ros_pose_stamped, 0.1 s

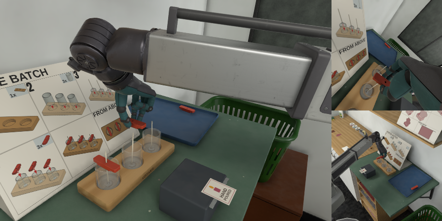R 707 -128 156, 0 0 -100, -37 -93 0, 16, tips 14 30 122, 23 61 122, 6 62 123, -8 29 65, -17 31 57. Camera 544 349 426, 15 -89 -43, -98 -19 5
pose: {position: {x: 0.7070, y: -0.1282, z: 0.1560}, orientation: {x: 0.982, y: -0.188, z: 0.001, w: 0.001}}
gripper: {position: 0.0161}
thumb: {thumb_x: 0.0141, thumb_y: 0.0301, thumb_z: 0.1220}
index: {index_x: 0.0233, index_y: 0.0607, index_z: 0.1225}
middle: {middle_x: 0.0063, middle_y: 0.0617, middle_z: 0.1229}
ring: {ring_x: -0.0081, ring_y: 0.0288, ring_z: 0.0651}
little: {little_x: -0.0168, little_y: 0.0307, little_z: 0.0568}

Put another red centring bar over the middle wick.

pose: {position: {x: 0.7077, y: -0.1293, z: 0.1525}, orientation: {x: 0.982, y: -0.188, z: 0.001, w: 0.001}}
gripper: {position: 0.0011}
thumb: {thumb_x: 0.0143, thumb_y: 0.0358, thumb_z: 0.1205}
index: {index_x: 0.0226, index_y: 0.0574, index_z: 0.1216}
middle: {middle_x: 0.0063, middle_y: 0.0577, middle_z: 0.1213}
ring: {ring_x: -0.0083, ring_y: 0.0295, ring_z: 0.0653}
little: {little_x: -0.0168, little_y: 0.0307, little_z: 0.0608}
